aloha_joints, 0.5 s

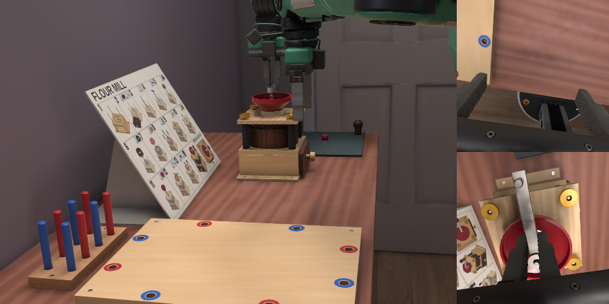R joints 106 28 -106 100 -77 80 -21, 574 -90 1021, 0 -2 -100, -100 1 0, 13. L joints 106 58 -102 126 -82 87 -114, 458 249 1026, 0 0 -100, -1 -100 0, 108. Torso joints 638. Base. Camera 317 1379 1253, 24 -93 -26, -97 -24 -6
[1.843, 1.019, -1.772, 2.201, -1.439, 1.511, -1.989, 0.98, 1.858, 0.485, -1.857, 1.744, -1.350, 1.399, -0.358, 0.12, 0.638, 0.000, 0.000, 0.000]

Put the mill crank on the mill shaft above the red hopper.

[1.842, 1.019, -1.773, 2.201, -1.440, 1.511, -1.989, 0.98, 1.849, 0.484, -1.861, 1.744, -1.359, 1.391, -0.356, 0.00, 0.638, 0.000, 0.000, 0.000]
